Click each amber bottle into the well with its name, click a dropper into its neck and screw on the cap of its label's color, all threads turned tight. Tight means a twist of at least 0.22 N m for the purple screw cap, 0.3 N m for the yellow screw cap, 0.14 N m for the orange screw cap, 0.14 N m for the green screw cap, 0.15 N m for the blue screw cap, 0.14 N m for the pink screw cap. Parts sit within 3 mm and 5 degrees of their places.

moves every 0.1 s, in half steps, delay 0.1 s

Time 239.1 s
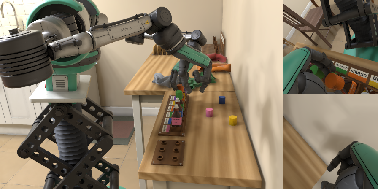C521 R533567435500600500600500509011t515529624i515565626m506544574r490540566l479539560e441527380 L535602538500600501574500567036t515478625i523427626m507428625r490459565l478460558e489551597

L500496504500408500500
L500496504500396500500e436504575
L498496502500392498500
L498498500498390498500
L498498498498390498500
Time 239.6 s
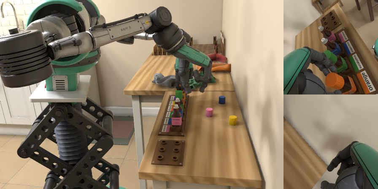C521 R533567435500600500600500509011t515529624i515565626m506544574r490540566l479539560e441527380 L535601539500600501502499600035t515478625i524428626m506428625r490460566l479461559e476553613

L498498498498390500500
L498498498500392500500e458512521
L498500498500394498500
L500500498502394498500
L502502498502392498500
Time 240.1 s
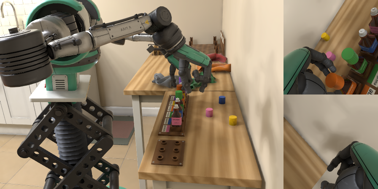C521 R533567435500600500600500509011t515529624i515565626m506544574r490540566l479539560e441526380 L535601539499600500421499561035t515478625i524428626m506428625r490460566l479461559e464555621

L502502498502392498500t500495500i500506500m500504501
L502502498502396498500t500494500
L502502498502408498500i500506500m500505500
L502502500502428500500t500495500i500507500m500506500
L502504500504450500500t501500500i500507500m500506500e527520459
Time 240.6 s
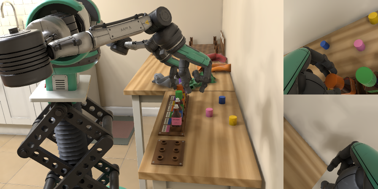C521 R533567435500600500600500509011t515529624i515565626m506544574r490540566l479539560e441526380 L536601539500600499402500481025t514474625i524434626m506433626r490460566l479461559e469565610

L500502502504474500500t501497499i500502499m500501499
Lm500500499r500500499l500500499
Lr500500498
L500500500500502500500
Li499502500r500500498l500500499
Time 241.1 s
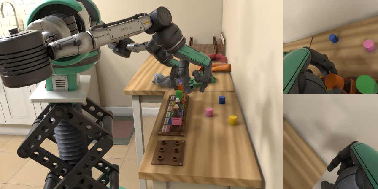C521 R533567435501600500600499509011t515529624i515565626m506544574r490540566l479539560e441527380 L536602539500600500406500465023t514473624i524435625m506434625r490460565l479461558e472568605

L500500502500508500500
L500502502500524502500
L500502500500542502500
L500500500500562500500
L500500500500574500500
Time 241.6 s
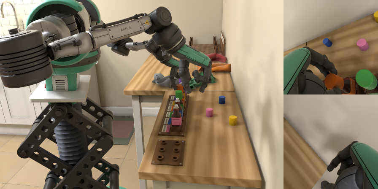C521 R533567435501600500600499509011t515529624i515565626m506544574r490540566l479539560e441527380 L536602539500600500401500484024t515474624i524435626m506434625r490460563l479461557e470566608

L500502502498582500500
L500502500498582500500e475458545
L500500500498584500500
L500500500498584500500
L500502502496584500500
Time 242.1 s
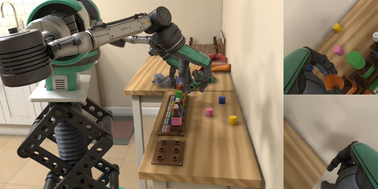C521 R533567435501600500600499509011t515529624i515565626m506544574r490540566l479539560e441526380 L536602539500600501414499552024t516474624i524435626m506434625r490460563l479461557e465557619

L500502502498582500500
L500500500498582500500
L500500500498584500500
L500500500498584500500
L500502500498584500500
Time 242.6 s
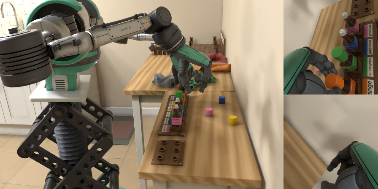C521 R533567435501600500600499509011t515529624i515565626m506544574r490540566l479539560e441526380 L536602539500600500469500595024t516473624i524435626m506434625r490460563l479461557e468553619

L500500500500584502500
L500500500500584502500
L500500500500584500500
L500502500500582500500
L500500500500580500500
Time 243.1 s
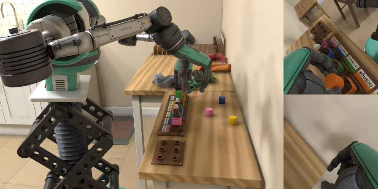C521 R533567435501600500600499509011t515529624i515565626m506544574r490540566l479539560e441526380 L535602539500600500540500592024t516473624i524435626m506434625r490460563l479461557e479555608

L500500500500576500500e547484445
L500500500502564500500
L500500500502546500500t499498500i500501500
L500500500502524500500t500499500i500501500
Lt500501500i500499500m500499500
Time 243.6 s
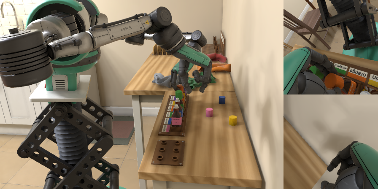C521 R533567435500600500600500509011t515529624i515565626m506544574r490540566l479539560e441527380 L535602538500600500581500559024t516474624i524435626m506434625r490460563l479461557e489552596

L500500500500502500500t500502500i500498500m500498500
Lt500502500i500497500m500497500
Lt500503500i500497500m500497500
Lt500505500i500493500m500494500r500500501l500500501
Lt499503500i500495499m500496500r500500502
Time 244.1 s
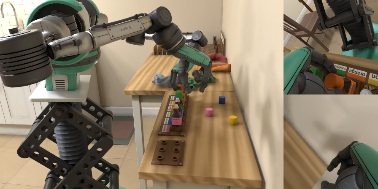C521 R533567435500600500600500509011t515529624i515565626m506544574r490540566l479539560e441527380 L535602538500600500582500557030t516477625i524431626m506431625r490460563l479461557e490552595

Lm500497500l500500502
L498500500500498500500i500500499m500501500
L500498500500484500500t500499500i500501500m500501500
L500496502500466500500r500500501
L500496502500442500500
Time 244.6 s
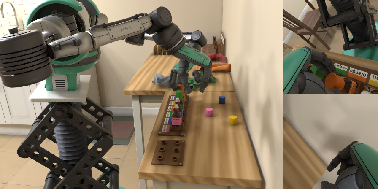C521 R533567435500600500600500509011t515529624i515565626m506544574r490540566l479539560e441527380 L535602538500600500578500563036t515479625i524428625m506428625r490460565l478461559e489552596

L498498502500422500500
L500496502500404500500e443506571
L500496504500394500500
L498496502500390500500
L496498500500390500500
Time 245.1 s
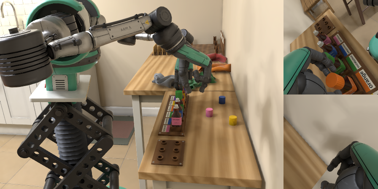C521 R533567435500600500600500509011t515529624i515565626m506544574r490540566l479539560e441527380 L536601539500600501515499599035t515478625i524428625m506428625r490460566l478461559e478554610

L498498498500390498500
L498500498500392498500
L498500498500394498500e462516519
L498500498500394498500
L500500498500392498500
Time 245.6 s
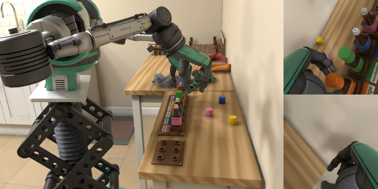C521 R533567435500600500600500509011t515529624i515565626m506544574r490540566l479539560e441527380 L535601539499600501429499571035t515478625i524428625m506428625r490460566l478461559e465554621

L502498498502390498500t500499500m500501500
L502502498502392498500t500495500i500505500m500505500
L504502498502398498500m500505500
L502502498502416498500t500495500i500505500m500505500
L502502500504434500500t500495500i500505500m500505500
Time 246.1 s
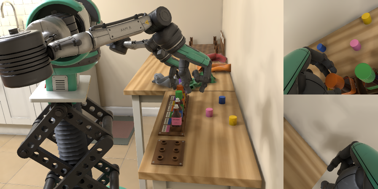C521 R533567435501600500600499509011t515529624i515565626m506544574r490540566l479539560e441527380 L535602539500600499401500489027t515474625i524432625m506433626r490460566l478461559e467565612

L500502500504458500500t500500499i500505500m500506500
L500502500t500501500i500505500m500501500
Lt501496499i500501500m500502499
Lr500500498l501500499
Ll501500498
L500502500500502500500
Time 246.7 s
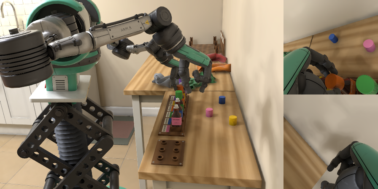C521 R533567435501600500600500509011t515529624i515565626m506544574r490540566l479539560e441527380 L536602539500600500406500465023t514474624i524435626m506435626r490460565l479461559e471569605

L500502500500512500500i499501499r500500499
L500502500500530500500
L500500500500550500500e481474540
L500500500500566500500
L500500500498576500500
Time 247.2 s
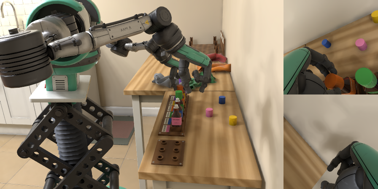C521 R533567435501600500600499509011t515529624i515565626m506544574r490540566l479539560e441527380 L536602539500600501401500489023t515473624i524435625m506435626r491460564l479461558e469567609

L500502500498580502500
L498500500498582500500
L498500500498584500500
L500502500498584500500
L500502500498584500500
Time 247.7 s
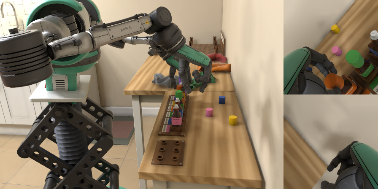C521 R533567435500600500600500509011t515529624i515565626m506544574r490540566l479539560e441527380 L536602539500600501417500555023t515473624i524434625m506435626r491460564l479461558e464558619

L500500500498582500500
L500500500498582500500
L498502500498582502500
L498500500498584502500
L498500500500584500500
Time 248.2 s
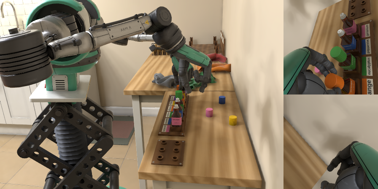C521 R533567435501600500600499509011t515529624i515565626m506544574r490540566l479539560e441527380 L535602539500600500473500596023t515473624i524435625m506435626r491460564l479461558e468555618

L500500500500584500500
L500500500500584500500
L498500500500584500500e555492447
L498500500500582500500
L500502500500580500500
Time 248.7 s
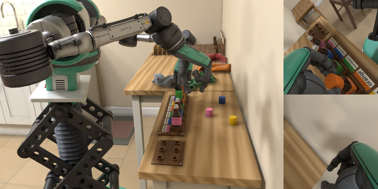C521 R533567435501600500600500509011t515529624i515565626m506544574r490540566l479539560e441527380 L535602539500600500544500590023t515473624i524435625m506435626r491460564l479461558e480555607

L500502500500572500500
L498500500500558500500t499497499r500499499
L498500500500538500500t499498500i500501500m500501500
L500500500502518500500t500499500i500499500m500499500r500501500
L500500500502506500500t500501500r500501501
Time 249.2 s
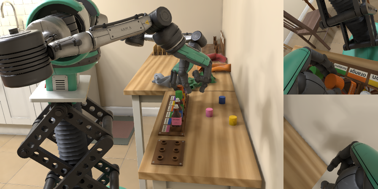C521 R533567435500600500600500509011t515529624i515565626m506544574r490540566l479539560e441527380 L535602538500600499581500558024t515474625i523435625m506435626r491459563l479461558e489553596

Lt500501500i500498500m500497500
Lt500502500i500497500m500497500
Lt500503500i500496500m500496500
Lt500505500i500495500m500494500r500500501l500500501
Lt500503500i500496500
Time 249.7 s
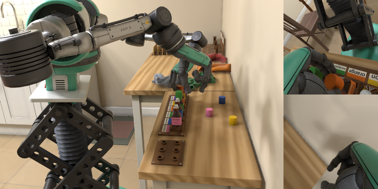C521 R533567435500600500600500509011t515529624i515565626m506544574r490540566l479539560e441527380 L535603538500600500582500558031t515477625i524431625m506431626r491460564l479461558e489553595

Ll500500502
Lt500499500m500500499r499500501
L500498500500490500500m500501500
L500498502500482500500i500501500
L500496502500476500500
L500496502500470500500e487498524
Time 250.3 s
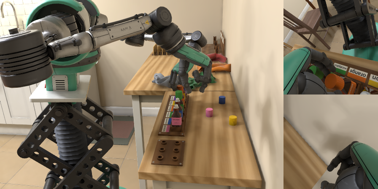C521 R533567435500600500600500509011t515529624i515565626m506544574r490540566l479539560e441527380 L535602538500600500578500562035t515478625i524428625m506428625r490460566l479461560e488553596

L500498500500448500500
L500498502500422500500
L498498502500402500500
L500496502500392498500
L498496502500390498500e429496571
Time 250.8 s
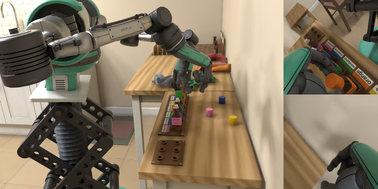C521 R533567435500600500600500509011t515529624i515565626m506544574r490540566l479539560e441527380 L535602539499600501537499593035t515478625i524428625m506428626r490460566l479461560e480555607

L498498500498390498500
L498498500498390498500
L498500498498392498500e455504529
L498498498500394500500e466522511
L498500496500394500500
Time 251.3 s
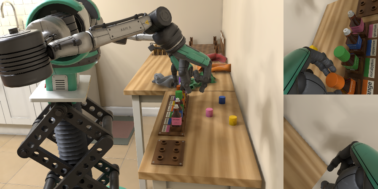C521 R533567435500600500600500509011t515529624i515565626m506544574r490540566l479539560e441527380 L535601539500600500446499584035t515478625i524428625m506428626r490460566l479461560e465554620

L502500498502392498500
L502500498502390498500t500497500i500502500m500503500
L504500498502394498500t500494500i500504500m500506500
L502502498502402498500i500505500
L502502500504420498500t500495500i500505500m500506500
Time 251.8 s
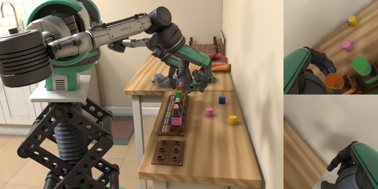C521 R533567435501600500600499509011t515529624i515565626m506544574r490540566l479539560e441527380 L535602539499600499400499509030t515476625i524430625m506431626r490460566l479461560e465564614

L502502500504440500500t500500499i500505500m500506500e529524451
L502502500502466500500i500505500m500501499
L500502500502486500500t501496499i500501500m500502499
Li500499500r500499499l500500499
Lr500499498l500500498
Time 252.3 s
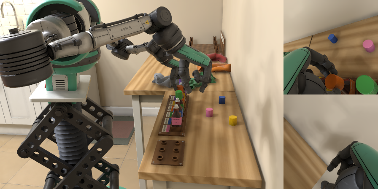C521 R533567435501600500600500509011t515529624i515565626m506544574r490540566l479539560e441527380 L536602539500600499406500465024t514475624i524436626m506435625r490460566l479461560e471570604

L500500500500502500500
L500500500500504500500
L500500500500518500500r500500499
L500502500500534500500
L500502500500554500500
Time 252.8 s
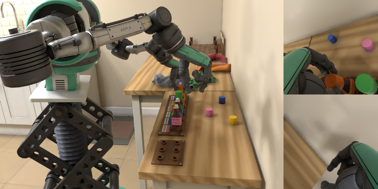C521 R533567435500600500600500509011t515529624i515565626m506544574r490540566l479539560e441527380 L535602539500600500405500469023t515473624i524434626m506435626r490459564l478461558e470569605

L500502500500570500500
L500500500498580500500
L500500500498582500500
L500500500498582500500
L500500500498582500500
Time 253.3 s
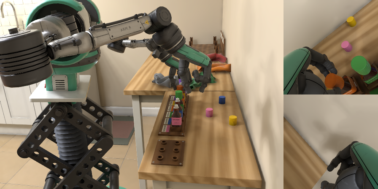C521 R533567435501600500600499509011t515529624i515565626m506544574r490540566l479539560e441527380 L536602539500600501404500527023t516473624i524434626m506435626r490460563l478461558e464562616

L500502500498582500500
L500502500498582500500
L500500500498584500500
L500500500498584500500
L500500500500584500500
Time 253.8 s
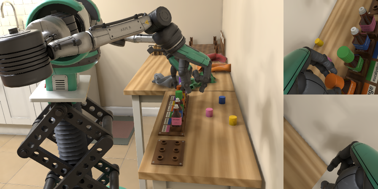C521 R533567435501600500600499509011t515529624i515565626m506544574r490540566l479539560e441527380 L536603539500600500445500583023t516473624i524434626m506435626r490460563l478461558e465556620

L500502498500582500500t498497499
L500500498500584500500
L498500500498584502500
L498500500500584502500e555494451
L500502500500582500500
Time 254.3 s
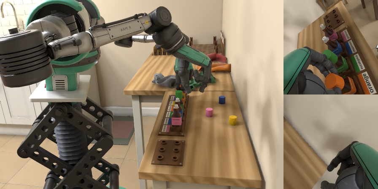C521 R533567435501600500600499509011t515529624i515565626m506544574r490540566l479539560e441527380 L535603539500600500513500599024t515473624i524434626m506435626r490460563l478461558e475557611

L500500500500582500500
L500500500500580500500
L500500500502568500500
L498500500502554500500t499497500
L500500500502532500500t500499500m500501500
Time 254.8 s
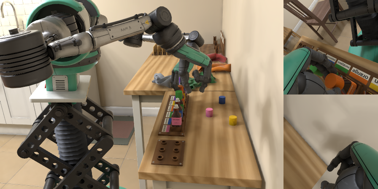C521 R533567435501600500600499509011t515529624i515565626m506544574r490540566l479539560e441527380 L535603538500600499572501569024t515473624i524434626m506435626r490460563l478461558e487555598

L500500500500514500500t500501500i500499500m500499500
L500500500500504500500i500498500m500498500
Lt500502500i500497500m500498500
Lt500503500i500497500m500497500
Lt500505500i500494500m500494500
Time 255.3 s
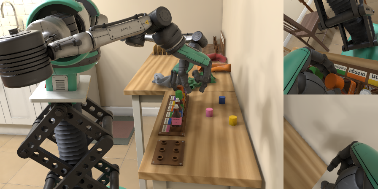C521 R533567435501600500600499509011t515529624i515565626m506544574r490540566l479539560e441527380 L535603538500600500582501557027t515475624i524432626m506433626r490460563l478461558e489554595

Lm500494500r500500501l500500501
Lt500502500r500500502
Li500499500
L500498500500494500500t500499500i500501500m500501500r500500502l501500501
L500498502500478500500
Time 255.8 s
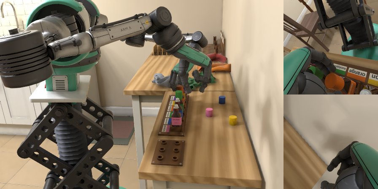C521 R533567435501600500600500509011t515529624i515565626m506544574r490540566l479539560e441527380 L535603538500600500582500557037t515479624i524427626m506427626r490460565l478461559e489554595

L500498502502458500500e479500534
L500498502502438500500
L498496502500424498500
L498496502500410498500
L498496502500402500500
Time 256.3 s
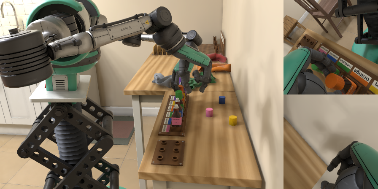C521 R533567435500600500600500509011t515529624i515565626m506544574r490540566l479539560e441527380 L535602539500600501554499584035t515478624i524428626m506428626r490460566l479461559e483555603

L500498502498400500500
L500500502498400498500e437492559
L498500500500398498500
L498498498500398498500
L498502498500400498500
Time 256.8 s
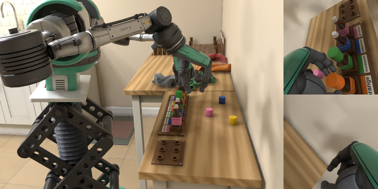C521 R533567435501600500600499509011t515529624i515565626m506544574r490540566l479539560e441527380 L536602539500600501472499596035t515478624i524428626m506428626r490460566l479461559e469555618

L500502498500404498500t500495500i500506500m500506500
L500504498500412498500
L502502498500424498500i500506500m500506500
L502502498500440498500t500496500i500506500m500506500
L502502500500458500500t500496500i500506500m500501499
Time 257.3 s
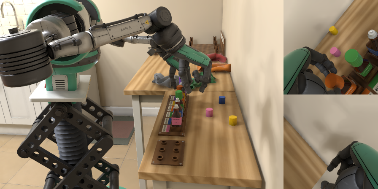C521 R533567435500600500600500509011t515529624i515565626m506544574r490540566l479539560e441527380 L535602539500600500412500548026t515474624i524433626m506433626r490460566l479461559e464558620

Lt500498500i500501500m500502499
Lt501498499i499500499r500500498l500500499
L500502502502502500500
Lt502498499r500500498l500500498
hold
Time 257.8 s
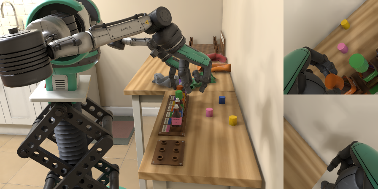C521 R533567435501600500600499509011t515529624i515565626m506544574r490540566l479539560e441527380 L536603539500600500405500531024t514474624i524435625m506434626r490460565l479461559e464560618

L500500500500508500500
L500500500500522500500
L500500500500540500500
L498500500500556500500
L498502500500568500500
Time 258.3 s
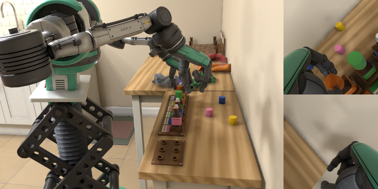C521 R533567435501600500600499509011t515529624i515565626m506544574r490540566l479539560e441527380 L536603539500600500410500545024t516474624i523435625m506435626r490460564l479461557e464558619

L498500500498574500500t499498500r500500499
L500500500498576500500
L500500500498576500500t498499500
L498500500498576500500
L498500500500574500500
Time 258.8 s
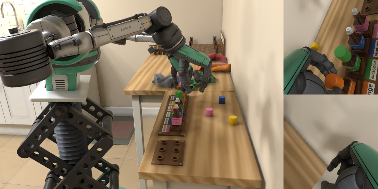C521 R533567435501600500600499509011t515529624i515565626m506544574r490540566l479539560e441527380 L536603539500600500453500588024t516474624i523435625m506435625r490460563l479461557e466554620

L500500500500568500500
L500500500500556500500
L498500500500546500500
L498498500500540500500t499498500
L500500500500538500500e528494479
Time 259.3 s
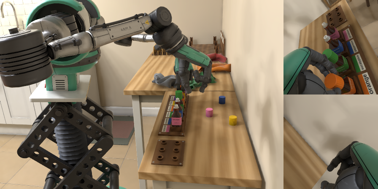C521 R533567435501600500600500509011t515529624i515565626m506544574r490540566l479539560e441527380 L535603539500600500505500600024t515474624i523435625m506435625r490460563l479461557e474556613

L500500500500534500500
L500500500500526500500
L500500500500514502500
hold
hold
